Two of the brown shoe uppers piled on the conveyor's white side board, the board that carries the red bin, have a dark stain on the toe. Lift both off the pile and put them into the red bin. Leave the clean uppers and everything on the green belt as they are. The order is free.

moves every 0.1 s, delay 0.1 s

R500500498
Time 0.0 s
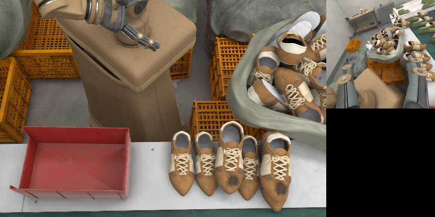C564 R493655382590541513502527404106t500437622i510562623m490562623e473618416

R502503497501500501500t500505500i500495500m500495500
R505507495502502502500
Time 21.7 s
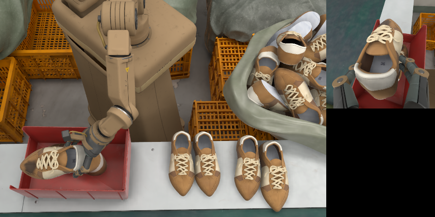C564 R439718319436573476473507596075t500454622i510543623m490544623e476642373

R496520499510495493500
R495523499512495491500
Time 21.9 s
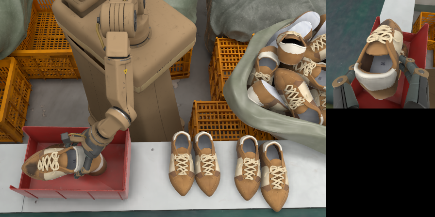C564 R439722319439576479471503596075t500454622i510543623m490544623e475643372

R496523499512494491500
R496524499512494491500
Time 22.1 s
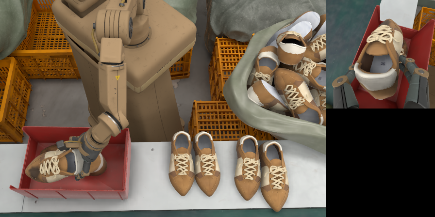C564 R438727319445582484467497594075t500454622i510543623m490544623e473646370

R496524499511495491500
R497523499507496494500
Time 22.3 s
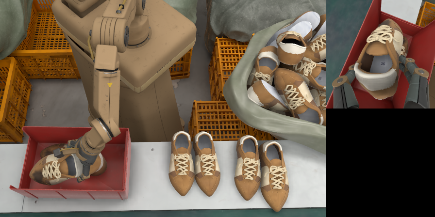C564 R437734319454588490462490592075t500454622i510543623m490544623e469652367

R497523500503498498500
R498519500
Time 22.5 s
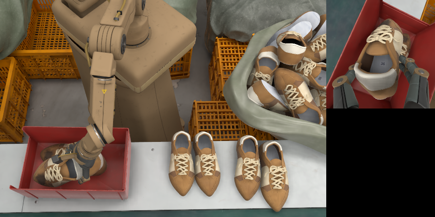C564 R436738319456589492460488591075t500454622i510543623m490544623e468654366

R499514500500499500500
R499507500
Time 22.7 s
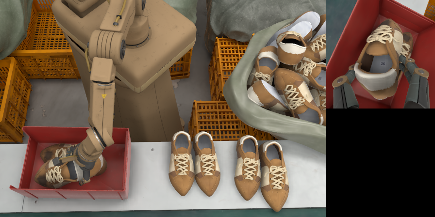C564 R436742319456589492460488591075t500454622i510543623m490544623e467658365

R500502500500500500500
hold
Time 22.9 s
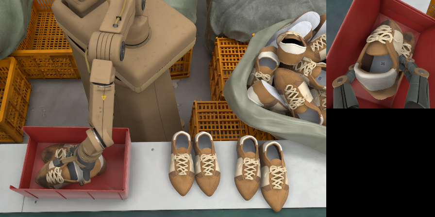C564 R435743319456589492459488591075t500454622i510543623m490544623e467659365

hold
Rt500512500i500489500m500489500
Rt500501500i500500501m500500501
Rt500499500i500501500m500501500
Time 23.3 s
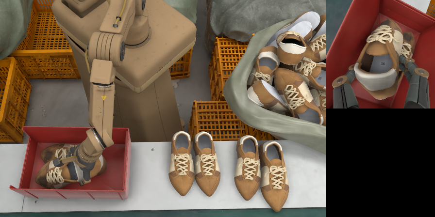C564 R435743319456589492459488591076t500454622i510543623m490544623e467659365

Rt500499500i500502500m500501500
Rt500498500i500502500m500501500
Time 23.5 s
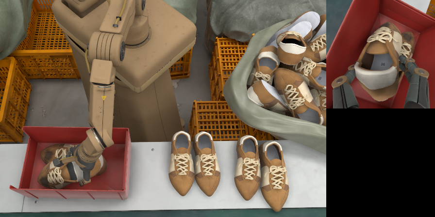C564 R435743319456589492459488591078t500453622i510545624m490546624e467659365

Rt500498500i500503500m500502500
Rt500496500i500503500m500504500
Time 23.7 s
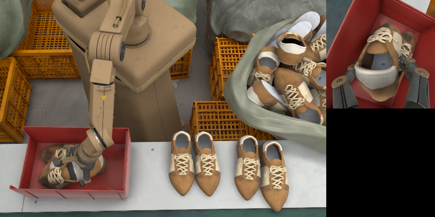C564 R435743319456589492459488591080t500452622i510545623m490547623e467659365

Rt500497500m500502500
hold
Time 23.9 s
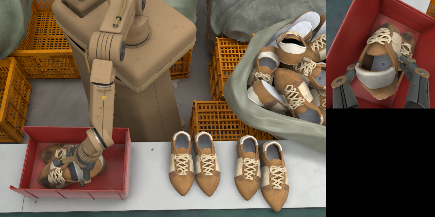C564 R435743319456589492459488591083t500450622i510547624m490548623e467659365

hold
hold
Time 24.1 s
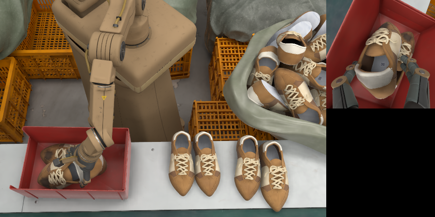C564 R435743319456589492459488591086t500448622i510548624m490549623e467659365

Ri500501500
hold
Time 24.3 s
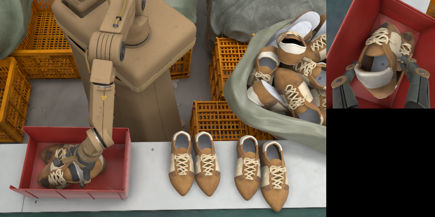C564 R435743319456589492459488591086t500448622i510548623m490549623e467659365

hold
hold
R503488501498501501500t500495500i500506500m500506500
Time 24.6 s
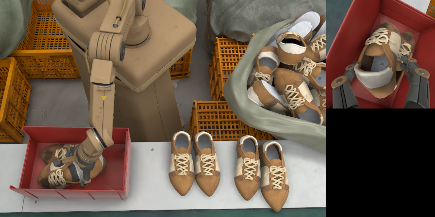C564 R435743319456589492459488591086t500448622i510549624m490549623e467659365

R507474503496502503500t500493501i500512500m500511500
R511462506495502505500t500489501i500513500m500513500
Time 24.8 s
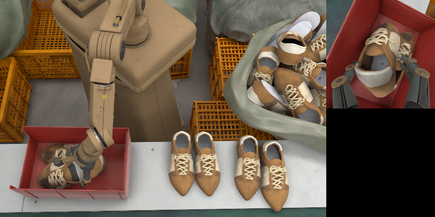C564 R436739319455589490460489591091t500446622i510551624m490552624e469654367

R513456509494502506500t500492500
R517456513494503506500
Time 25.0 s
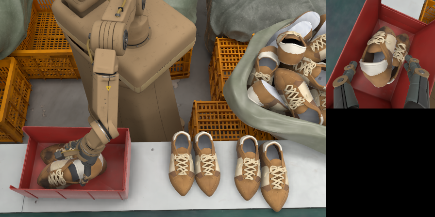C564 R438733320452587488462491592104t500441623i510559624m490559624e470650368

R521458517494503506500i500501500
R522465519494503506500
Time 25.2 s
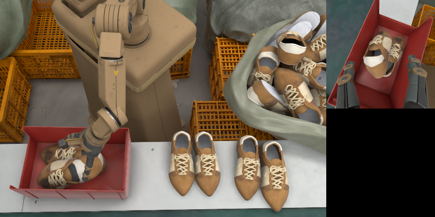C564 R442723323448584485464494593106t500437622i510563623m490563623e473641373

R522473519495503506500
R519481517496503504500
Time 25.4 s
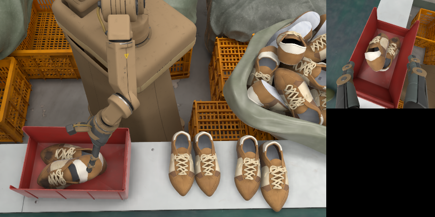C564 R446714327444581482466497594106t500437622i510563623m490563623e477635379

R515488513497502503500
R508494507
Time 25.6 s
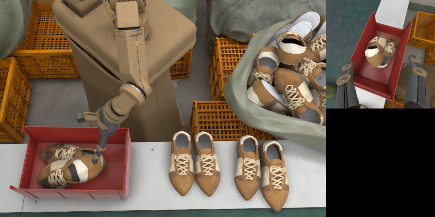C564 R451710331440578480467500595106t500436622i510563623m490563623e480631383

hold
hold
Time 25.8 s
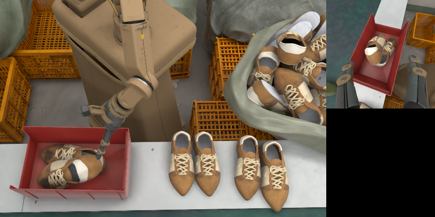C564 R453708333439577479468501595106t500436622i510563623m490563623e481630385

R500501499
hold
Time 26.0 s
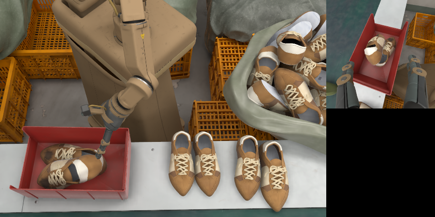C564 R453708333439577479468500595106t500436622i510563623m490563623e481630385

hold
hold
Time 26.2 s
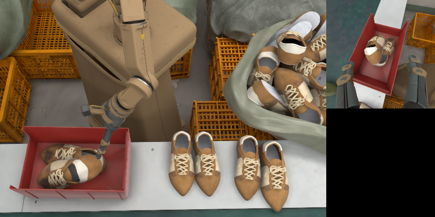C564 R453708333439577480468500595106t500436622i510563623m490563623e481630384

hold
hold
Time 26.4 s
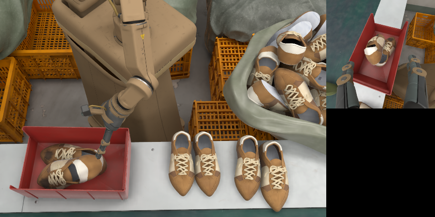C564 R453708333439577480468500595106t500436622i510563623m490563623e481630384

hold
hold
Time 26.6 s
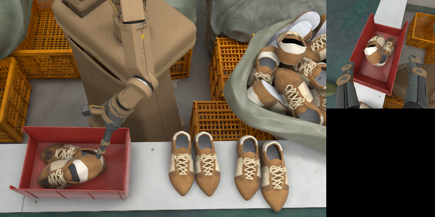C564 R453708333439577480468500595106t500436622i510563623m490563623e481630384

hold
hold
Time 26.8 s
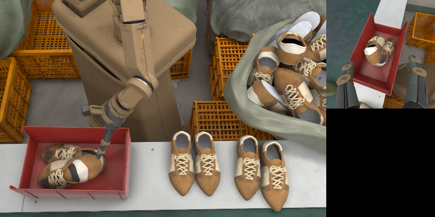C564 R453708333439577480468500595106t500436622i510563623m490563623e481630384

done
